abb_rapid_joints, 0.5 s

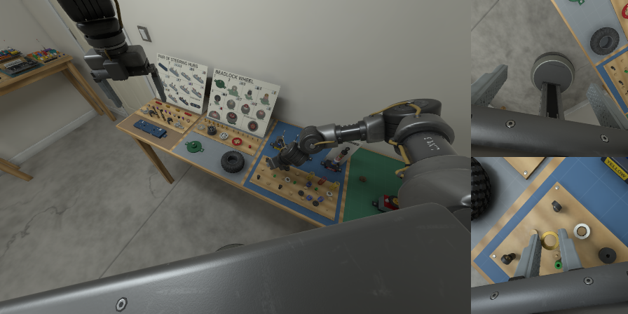R joints 76 47 -116 110 -35 -36 -59, 507 -276 63, 42 13 -90, 28 -96 0, 24. L joints 130 16 -117 87 -78 39 157, 549 168 460, 0 0 -100, 0 -100 0, 110. Torso joints 903. Base. Camera 121 -14 723, 57 -11 -81, -20 -98 0
T_ROB_R: MoveAbsJ [75.7,47.2,-115.5,109.9,-34.5,-36.5,-59.2], vmax, fine, tool0;
T_ROB_R: g_MoveTo 24.5;
T_ROB_L: MoveAbsJ [129.7,15.7,-117.1,87.5,-77.5,38.6,156.8], vmax, fine, tool0;
T_ROB_L: g_MoveTo 110.0;
Set_torso [903.1];
Set_base [0.0,0.0,0.0];

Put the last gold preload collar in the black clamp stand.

T_ROB_R: MoveAbsJ [79.8,44.1,-111.2,106.6,-51.0,-37.9,-31.0], vmax, fine, tool0;
T_ROB_R: g_MoveTo 14.7;
T_ROB_L: MoveAbsJ [129.6,15.7,-117.1,87.4,-77.5,38.6,156.7], vmax, fine, tool0;
